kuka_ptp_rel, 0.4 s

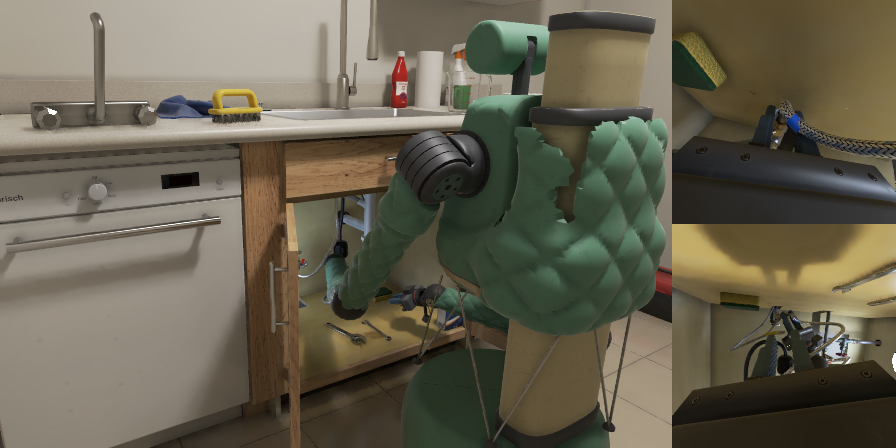R joints -14 10 -18 108 -14 -25 4, 639 -126 93, 91 18 -38, -29 92 -27, 20. L joints 32 3 -35 60 34 -54 1, 903 -60 33, 37 -43 -83, 42 87 -26, 25. Torso joints 284. Base. Camera -741 991 906, 82 -50 -28, -52 -85 1

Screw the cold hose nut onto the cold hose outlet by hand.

L: PTP_REL {A1 4.26, A2 -3.59, A3 12.83, A4 -17.12, A5 31.15, A6 -10.59, A7 -19.18}
L: GRIP(8.8)
SET_base({forward 0.0, left 0.1, turn_left -0.05})
